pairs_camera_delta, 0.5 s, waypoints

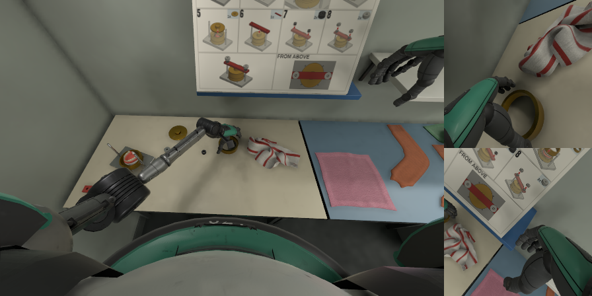R 394 -140 378, -1 55 83, -14 -83 54, 65, tips 15 7 124, 21 86 126, 4 86 125, -13 87 122, -28 89 109. L 35 -19 767, 0 56 83, -73 57 -38, 96, tips 15 24 117, 21 -115 119, 4 -117 119, -13 -117 116, -28 -114 94. Base. Head 2 55. Camera 1431, 0 -55 -83

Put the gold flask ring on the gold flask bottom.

R: position x=+0 y=+0 z=+0 thumb thumb_x=+0 thumb_y=+0 thumb_z=+0 index index_x=+0 index_y=+0 index_z=+0 middle middle_x=+0 middle_y=+0 middle_z=+0 ring ring_x=+0 ring_y=+1 ring_z=+0 little little_x=+0 little_y=+0 little_z=+0 | L: position x=+1 y=+3 z=+4 rotation rx=+0.1 ry=+0.0 rz=+0.0 thumb thumb_x=+0 thumb_y=-2 thumb_z=+1 index index_x=+0 index_y=+5 index_z=+3 middle middle_x=+0 middle_y=+6 middle_z=+3 ring ring_x=+0 ring_y=+6 ring_z=+4 little little_x=+0 little_y=+6 little_z=+5 | base forward=+0 left=+0 turn_left=+0.0
